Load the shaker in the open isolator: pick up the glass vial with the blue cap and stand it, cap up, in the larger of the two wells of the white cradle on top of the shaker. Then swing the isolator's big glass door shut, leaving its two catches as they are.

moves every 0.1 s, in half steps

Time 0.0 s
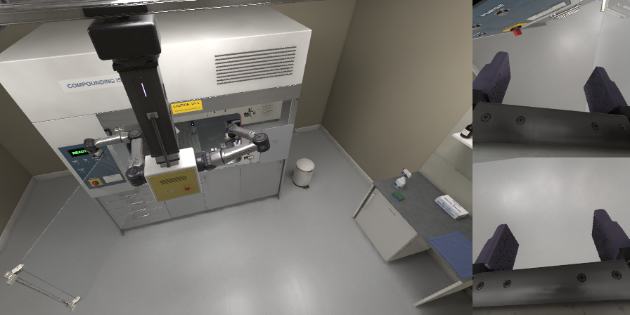C544 R485796609493595529594497533094e538734533 L223797573484594532593525473094e310753578

hold
L500484493501496502500
L500458483503492505500
L499430474508488509500
L501412466510484510500
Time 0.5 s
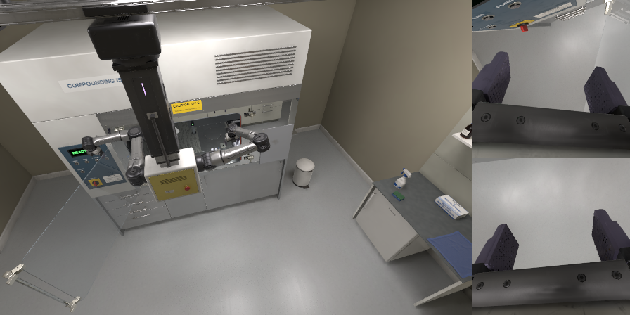C544 R485796609493595529594497533094e538734533 L223786569478591534593530481094e311749577

L500400461510482510500
L500398461511480512500
L499398460511480512500
L501398458509480513500
R494504502 L503398454508480512500
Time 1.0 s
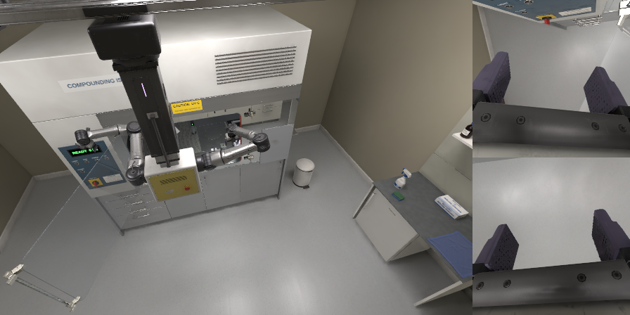C544 R485796609493595529594497533094e538734533 L223758558461584537591542501094e314735575

R485510506503502501497 L506400452510482510500e510442483
R472518509507504503500 L509406446508482509500
R465522512508504502494 L515410439506482508500
R457526515509504503500 L519416432504482507500
R452530515509504503497 L523422427505482504500
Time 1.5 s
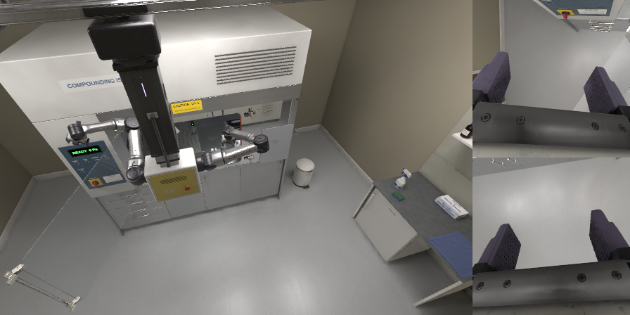C544 R476802612492593535596497529086e538742540 L227734541449579534586548519094e316721570

R450532515509504503500 L528432420504482502500
R449532518509506503497 L535438416501484502500
R449530518512506504500 L537444412500486500500
R448532516512506504500 L539448411501486497500
R450532515509504503500 L539454408501486497500
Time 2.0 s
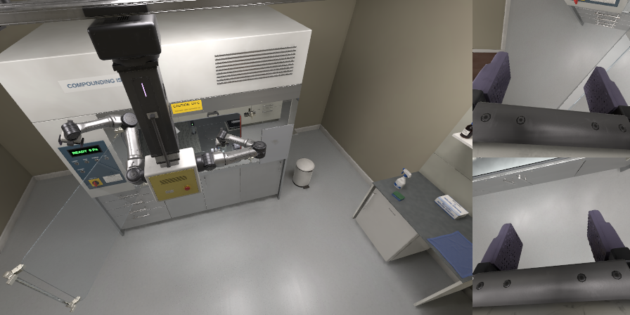C544 R462810617491589545597498524083e536766552 L237718518444578528582547532094e316708563

R449532518509504503495 L537460405502486496492
R449530518511506502500 L529470400507486493500
R449532518511506502497 L519480396512488489482
R451532516512506504500 L507496396518488488500
R451532516511504505500 L496512399525488483485
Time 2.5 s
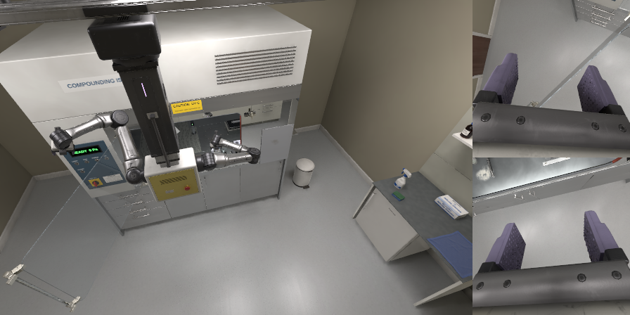C544 R449819621491584554598499519075e527790561 L242713491447579531581536546071e309694548

R450530515509504503500 L485526404529490483500
R451530514509506503496 L478534411529492483488
R458526514509506503500 L476536418530492484500
R465522512508504502500 L474536423530492484494
R471518510506502501500 L478532435526494485500
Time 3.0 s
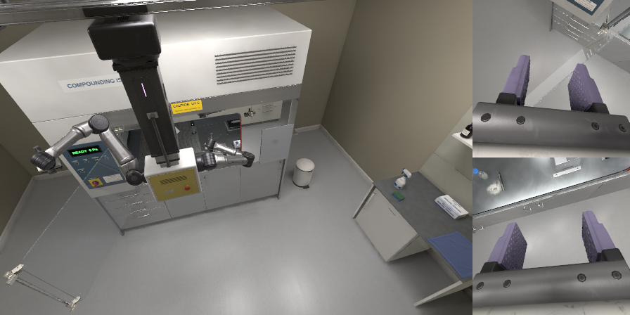C544 R437826625491579561599500515071e516805566 L236722468457576549581507559050e294684521

R478514507506502501500 L484524451519496489500
R488508503 L493514471511496495500
L497506488503498498500
L499500498
hold
hold
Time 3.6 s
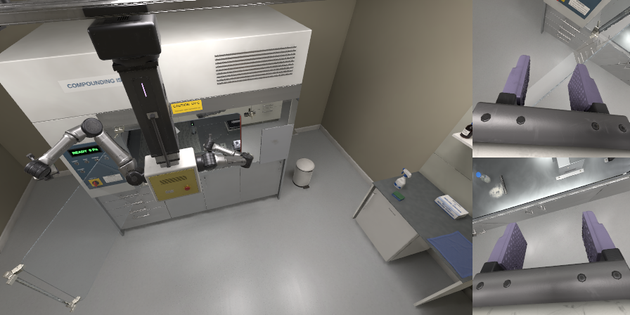C544 R435827626491578562599500514071e513808567 L235725463459574554580500560050e289683511

B500500503
B500501511
B500503521
B500505532
B500506543
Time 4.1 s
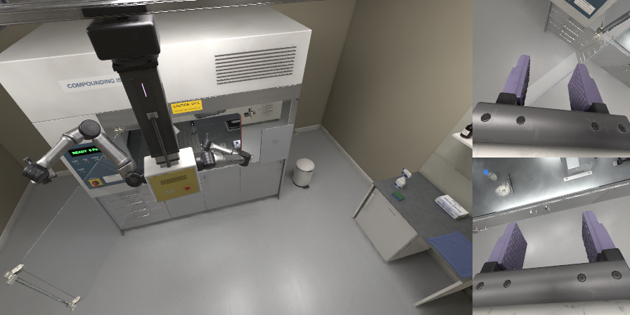C544 R426827627488578562598500520071e508808573 L236725454456574551576500565050e287683505

B501508552
B501509560
B501510566
B502510572
B503511576
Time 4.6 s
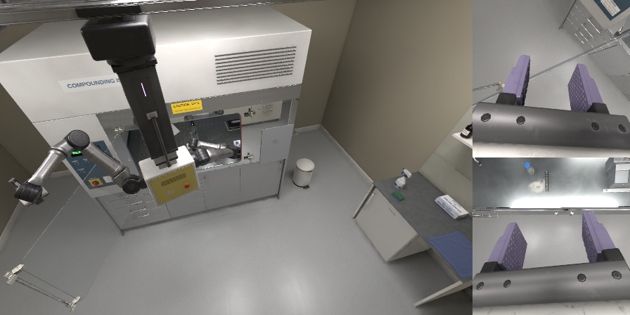C544 R390827630474578557591500542071e482808596 L244725418446574540559500580050e282683479

B503511579
B504511580
B505511580
B506511578
B506510574
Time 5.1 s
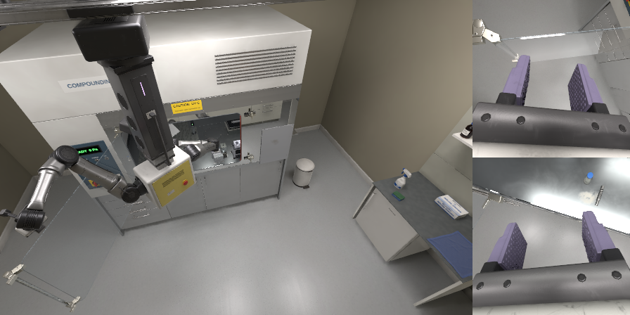C544 R343827622458578547575500567071e440808617 L266725376436574522533500594050e284683447

B506509569
B505507563
B505506556
B505505547
B504504538
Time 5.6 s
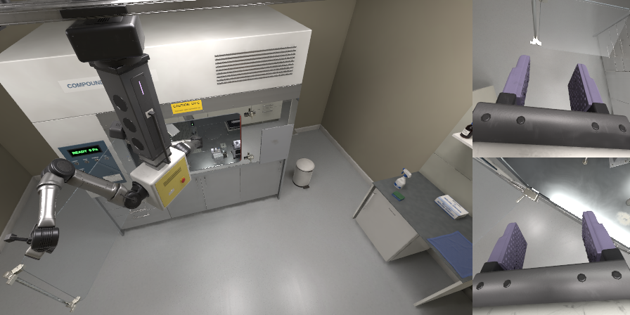C544 R310827609449578537558500582071e406808626 L290725352433574508511500599050e292683425

B503503528
B501501517
hold
hold
hold
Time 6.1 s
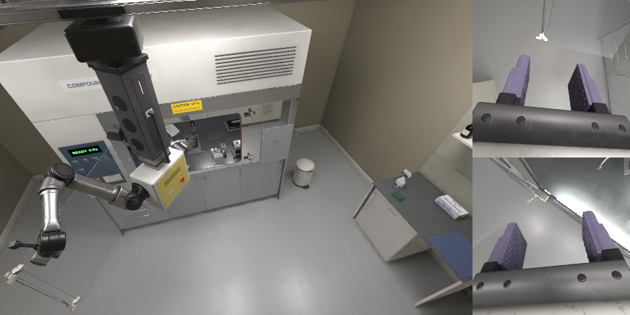C544 R302827605447578533553500585071e397808627 L297725347433574504505500600050e295683420

hold
hold
hold
R500504500 L500504500
R500512500e500512500 L500512500e500512500
R500520500e500522500 L500520500e500522500
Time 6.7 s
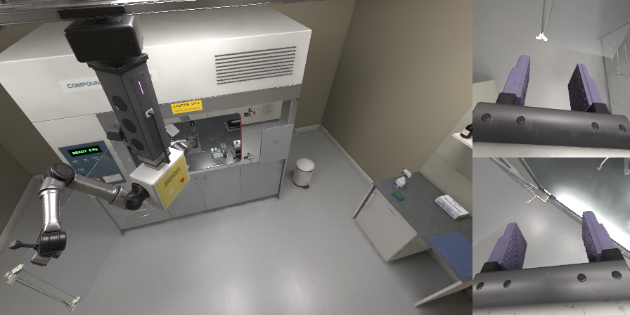C544 R302828605447578533553500585071e398809627 L297726347433574504505500600050e294683420

R500528500e498530501 L500528500e500530500
R500534500e498536501 L500534500e500536500
R500542500e500542500 L500542500e500542500
R500548500e502544499 L500548500e500542500
R500552500e503544498 L500552500e499542498
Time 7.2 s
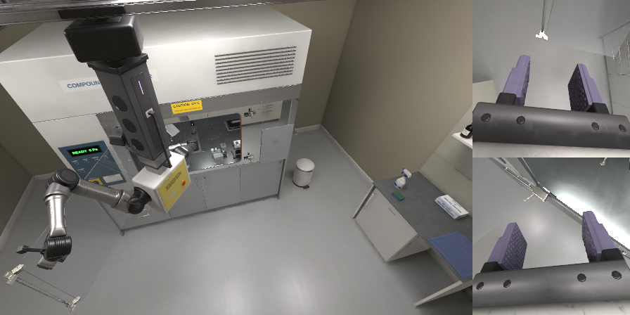C544 R302839605447578533553500585071e398819626 L297736347433574504505500600050e294693420

R500548500e502544499 L500548500e499542498
R500542500e500542500 L500542500e500542500
R500540500e500542500 L500540500e500542500
R500540500e500542500 L500540500e500542500
R500542500e500542500 L500542500e500542500
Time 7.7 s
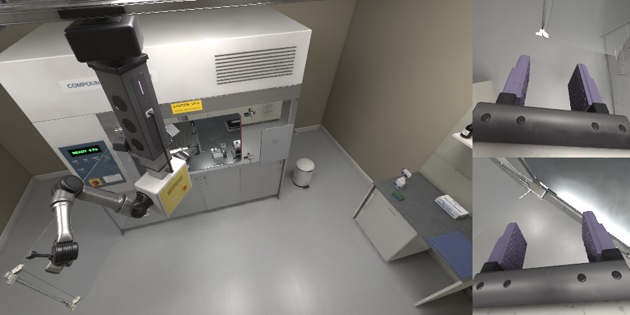C544 R302851605447578533553500585071e398831626 L297748347433574504505500600050e294705419

R500542500e500542500 L500544500e500542500
R500542500e500542500 L500542500e500542500
R500544500e500542500 L500542500e500542500
R500540500e500540500 L500540500e500542500
R500538500e498540501 L500540500e500542500
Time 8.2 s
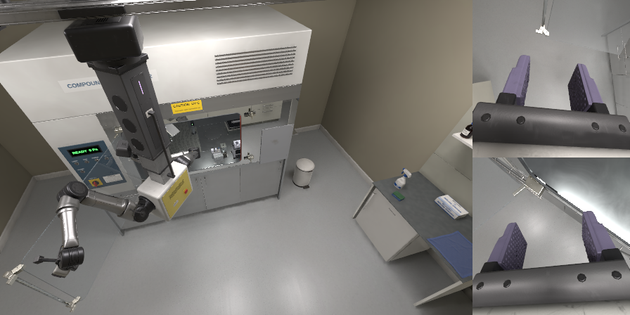C544 R302862605447578533553500585071e398842626 L297760347433574504505500600050e294716419

R500542500e500542500 L500542500e500542500
R500542500e500542500 L500542500e500542500
R500540500e500542500 L500540500e500542500
R500542500e500542500 L500542500e500542500
R500542500e500542500 L500542500e500542500
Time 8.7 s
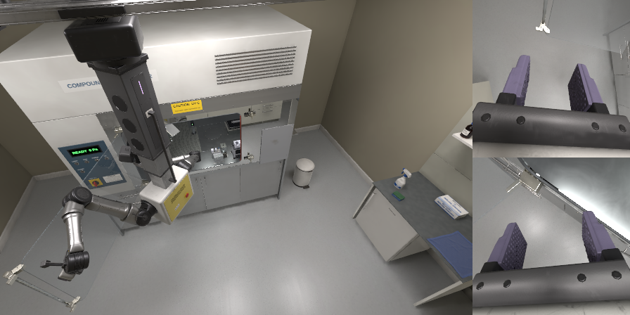C544 R302873605447578533553500585071e398853626 L297771347433574504505500600050e294728419

R500542500e500542500 L500542500e500542500
R500542500e500542500 L500544500e500542500
R500540500e500542500 L500540500e500542500
R500540500e500542500 L500540500e500542500
R499542498e500542500 L500540500e500542500
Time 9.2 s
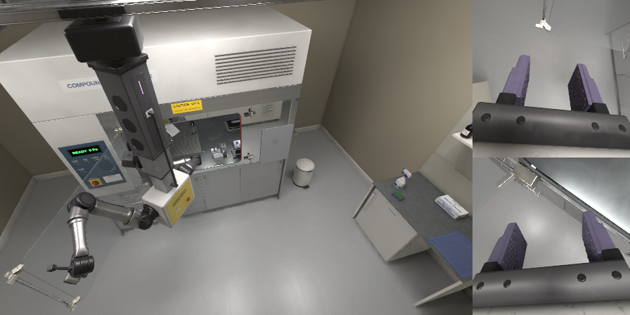C544 R302884605447578533553500585071e398864626 L297782347433574504505500600050e294739419

R500544500e500542500 L500544500e500542500
R500542500e500542500 L500540500e500542500
R500540500e500542500 L500540500e500542500
R500540500e500540500 L500542500e500540500
R500540500e500540500 L500542500e500540500
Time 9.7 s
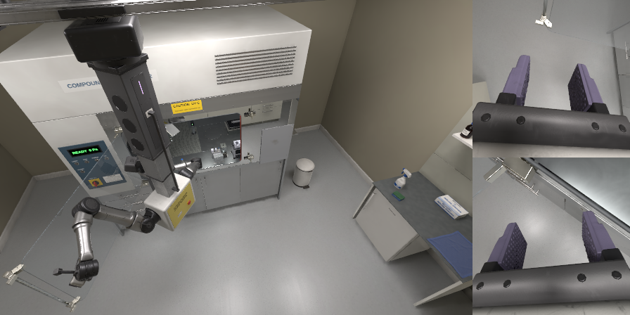C544 R302896605447578533553500585071e398876626 L297793347433574504505500600050e294750419

R500542500e500540500 L500540500e500540500
R500540500e500540500 L500538500e500540500
R500534500e498538501 L500534500e501538502
R500526500e497536502 L500528500e504538502
R500518500e497526502 L500520500e504528502
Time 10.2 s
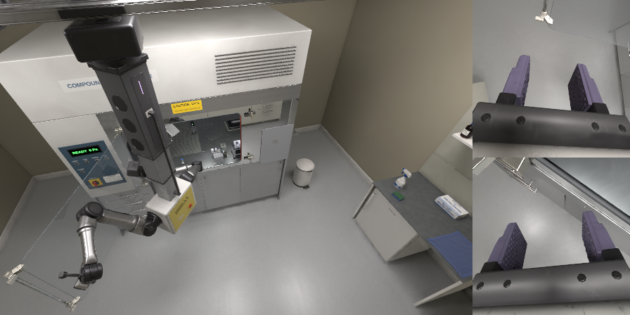C544 R302905605447578533553500585071e397886627 L297803347433574504505500600050e294761420

R500512500 L500510500e500514500
hold
hold
hold
hold
R514498524499508503500 L500502500
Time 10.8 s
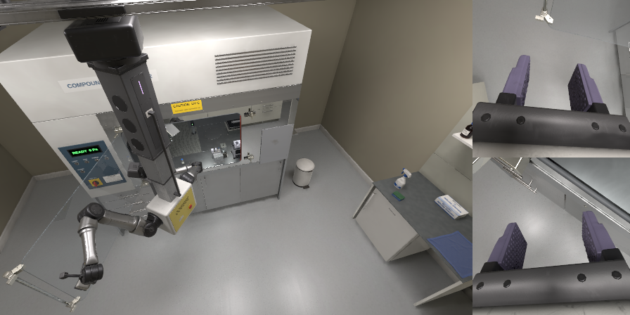C544 R302907605447578533553500585071e397888627 L297804347433574504505500600050e294762420

R530496552501514504500
R546492578501522504500
R552490591500526507500
R553490597498528508500
R555490598500528507500
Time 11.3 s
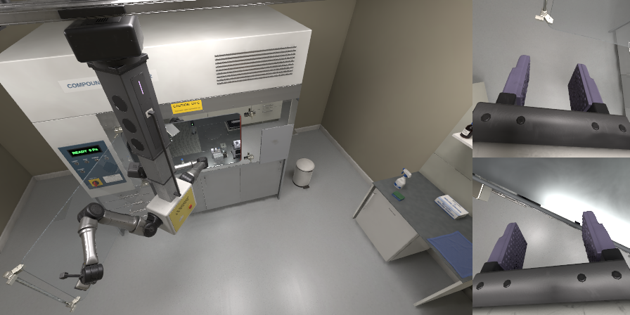C544 R313905625450575543569504573071e414874631 L297804347433574504506500600050e294762420

R556488597503528508500
R560488595504528507500
R561486594508528504500
R563484593509528503500
R564484592510528500500
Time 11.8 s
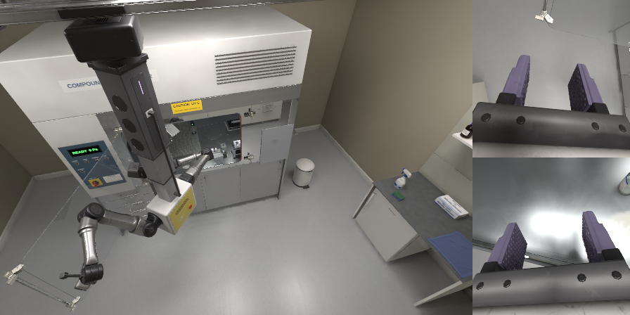C544 R329901650459570559585505553071e426848633 L297804347433574504506500600050e294762420

R566482590512528499500e509398499
R565482589513528501500
R561482582513526501500
R551486565511522498500
R536490546506516498500
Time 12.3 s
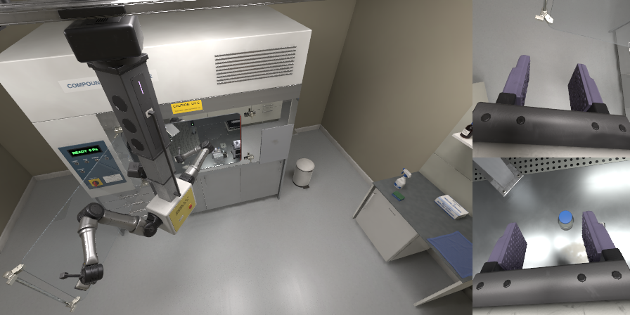C544 R345897672475563574595501531071e428828632 L297804347433574504505500600050e294762420

R518496524504508499500
hold
hold
hold
R493520514500500500496
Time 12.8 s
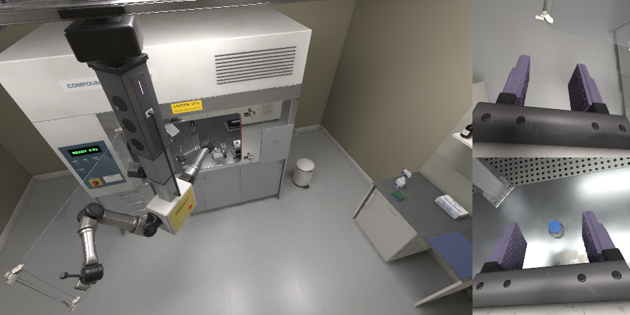C544 R347896676478561576596500528071e428826632 L297804347433574504505500600050e294762420

R489540529
R488552532497500499500
R491550526
R497548517
R498540508501500502496
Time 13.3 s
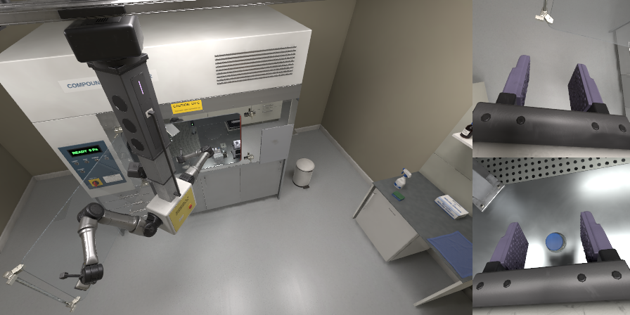C544 R345909683478562575596500528063e427843633 L297804347433574504505500600050e294762420

R499522503
R500508500500500500496
hold
R500500500500500500496
hold
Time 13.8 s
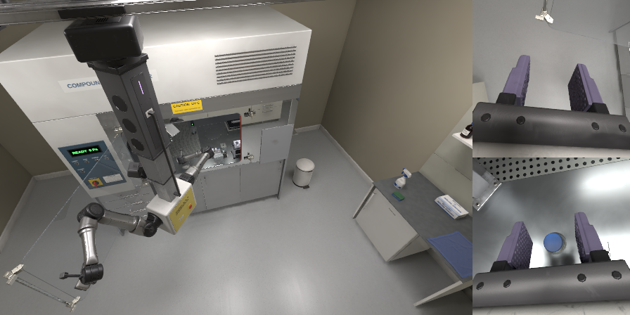C544 R345911683478562575596500528055e427846633 L297804347433574504505500600050e294762420

R500500500500500500496
hold
R500500500500500500496
hold
R500500500500500500496
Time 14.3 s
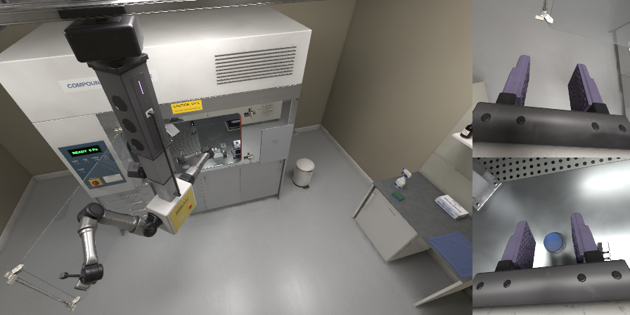C544 R345911683478562575596500528043e427846633 L297804347433574504505500600050e294762420

hold
R500500500500500500496
hold
R500500500500500500496
hold
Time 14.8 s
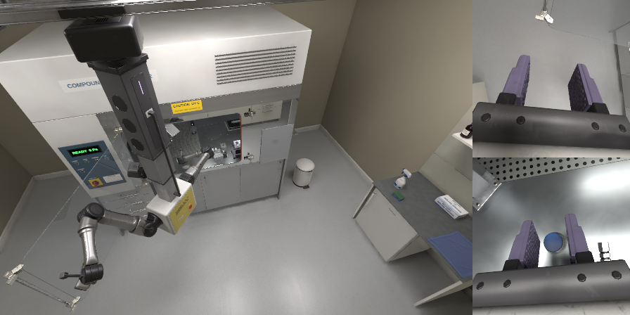C544 R345911683478562575596500528035e427846633 L297804347433574504505500600050e294762420

R500500500500500500496
hold
R500500500500500500496
hold
R500500500500500500496
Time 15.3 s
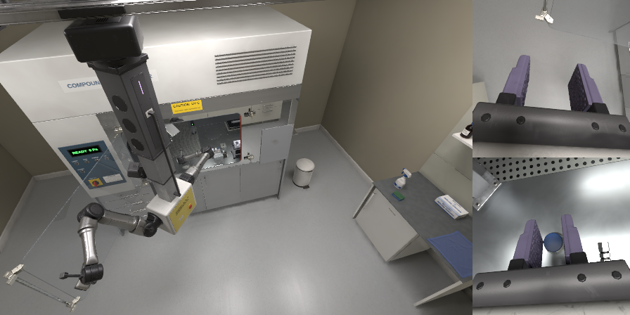C544 R345911683478562575596500528023e427846633 L297804347433574504505500600050e294762420

hold
R500500500500500500496
hold
hold
hold
R506470501500502500496
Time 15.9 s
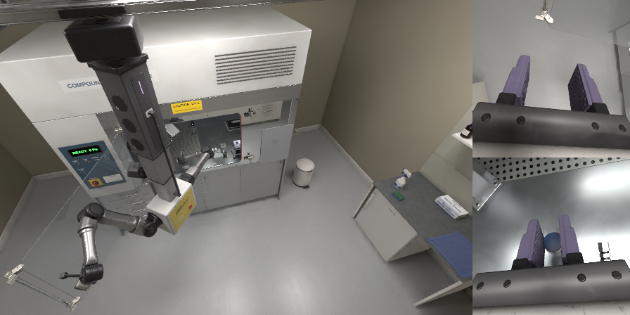C544 R345911683478562575596500528021e427846633 L297804347433574504505500600050e294762420

R512440504502504499500
R517412508502506499500
R521398505500508500500
R523390506500508500500
R528390505500510500500
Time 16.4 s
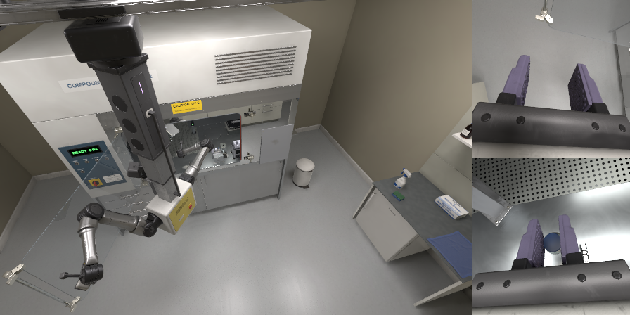C544 R351885684483561577598500522021e428822631 L297804347433574504505500600050e294762420

R537396509500510500500e510392462
R551402511500510500500e512396453
R570418518500512500500e522408447
R587434521500514500500
R602458523500512500500
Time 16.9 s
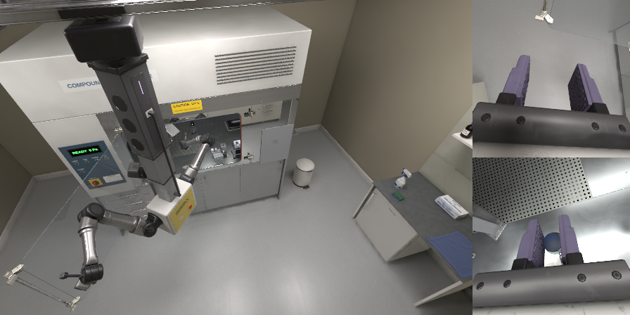C544 R368863688491561579599500511021e434796618 L297804347433574504506500600050e295762420

R609476525500512500500
R612490526499512498500e530468458
R612494526501512497500e525472462
R612496526502512499500e525480466
R611496524500512500500e523488470
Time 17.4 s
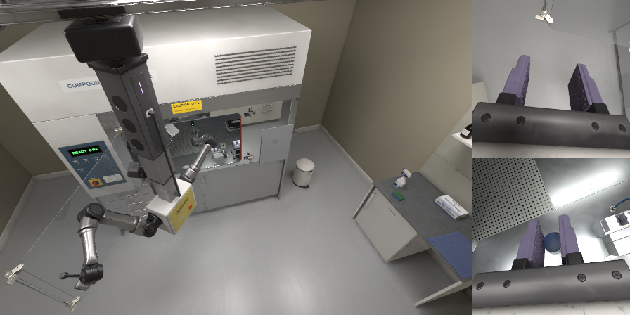C544 R399861695500561579600500500021e442788607 L297804347433574504505500600050e294762420

R611496524500514500500e521490474
R613496525500514500500e516492477
R612496526500512500500e512492482
R611494524500512500500e510494486
R611494524500512500500e504496492
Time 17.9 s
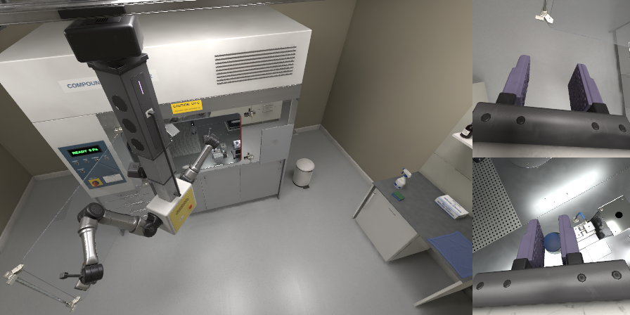C544 R429860702509561578599500489021e446786601 L297804347433574504505500600050e294762420

R613496525500512500500e499498498
R613496525501512497500e492498506
R611496524501512497500
R608498524500512500500
R602498523500512500500
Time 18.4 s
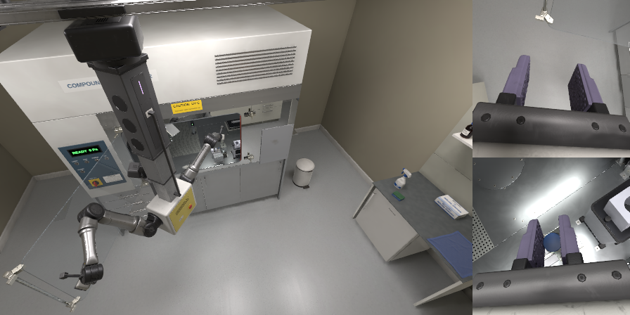C544 R459859708517561577598500478021e444786604 L297804347433574504506500600050e294762420

R580496518500510500500
R557496512
R529498507500504500500
hold
R500500500
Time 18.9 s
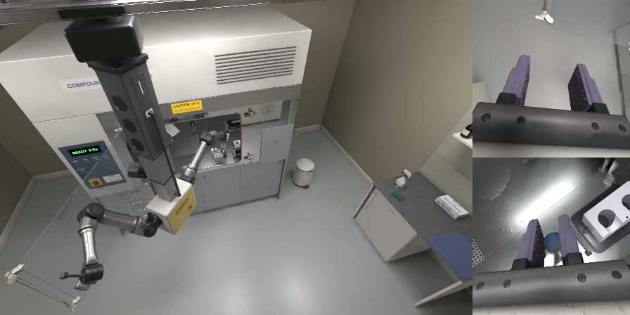C544 R469858711521561576597500474021e435787611 L297804347433574504505500600050e294762420

hold
R503500501
R517500500500508500500
R534502504499516498500
R545506506499522498500
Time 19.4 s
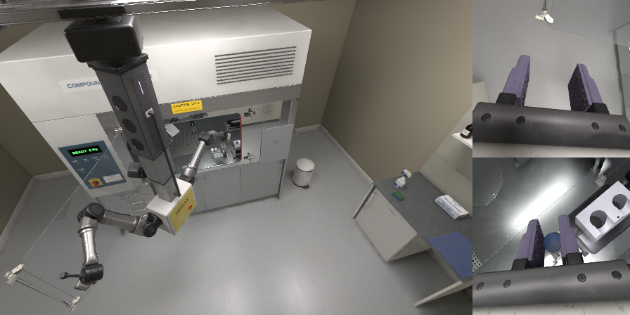C544 R474859711526562574594500467021e432787613 L297804347433574504505500600050e294762420

R549506505500526500500
R551504504500526500500
R552504506500526500500
R552502506500526500500
R551502504499526498500
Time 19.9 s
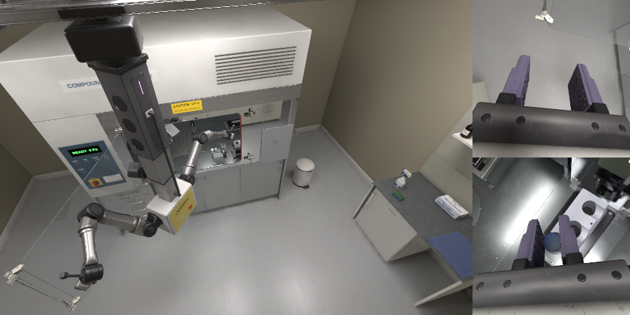C544 R488860713543562566584500445021e417798626 L297804347433574504505500600050e294762420

R549504505499526498500
R544508504500524500500
R533512502500518500500
R523518501500512500500
R510524500
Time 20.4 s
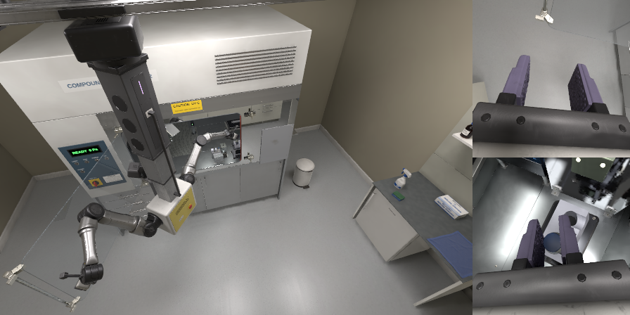C544 R497863713553562557573499432021e413814634 L297804347433574504505500600050e294762420

R503526501
R502526499
R500528500
R500530500
R500532500
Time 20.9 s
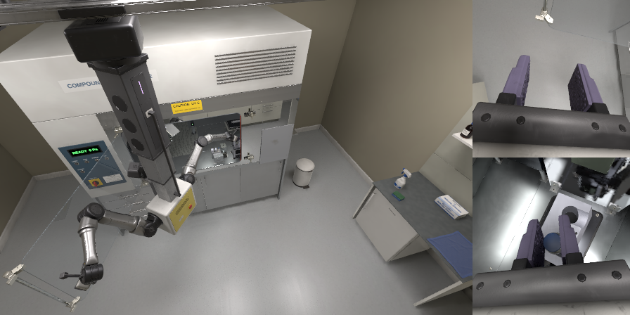C544 R497871713553562557573499432021e415817634 L297804347433574504505500600050e294762420

R500532500
R500528500
R498518501
hold
hold
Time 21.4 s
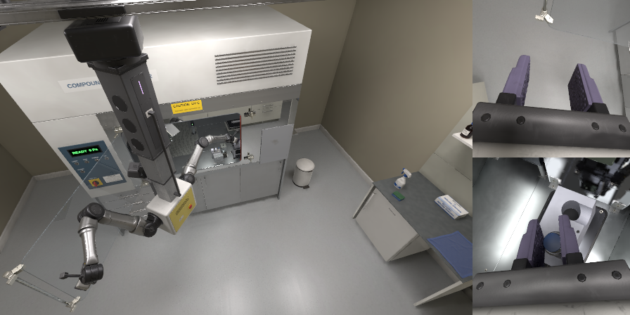C544 R497876713554562557573499432021e416819634 L297804347433574504505500600050e294762420

hold
R501502497500500500525
hold
R500502500
R500502500
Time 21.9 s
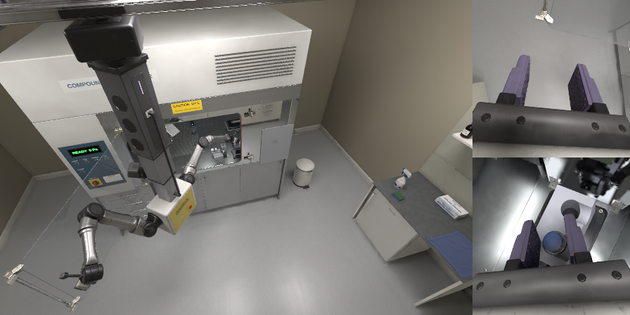C544 R497876713554562557573499432037e416819634 L297804347433574504505500600050e294762420

hold
hold
R499496498500500500504
R490478490
R478456479e481438486
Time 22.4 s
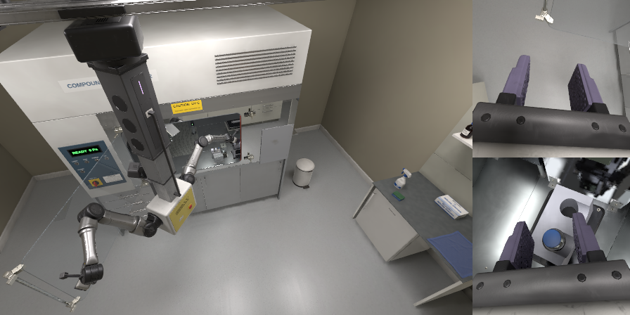C544 R495873712554562557573499432050e415817634 L297804347433574504505500600050e294762420

R465444466e476410475
R457448454e480398463
R451460446501500502500 L492508498501504502500
R449476443499498503500 L482520495503506505500
R452488443497492507500 L473528492504510507500
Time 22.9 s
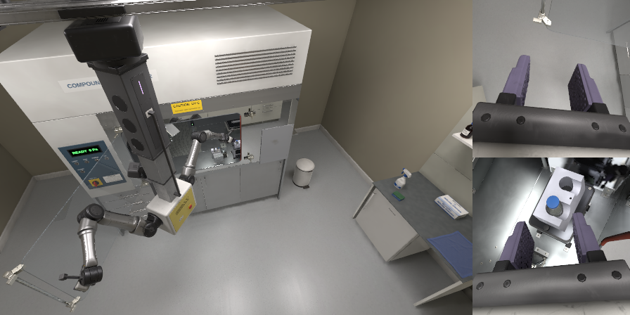C544 R483862699552563558574500433050e416789621 L294807346431572507509499600050e294763418

R454496447495484511500 L469532490506512508500
R457504447495478513500 L464536490506514508500
R460510448492474517500 L459544489507514510500
R460514448492470520500 L453548488508516512500
R461514449490468521500 L452550486508518512500
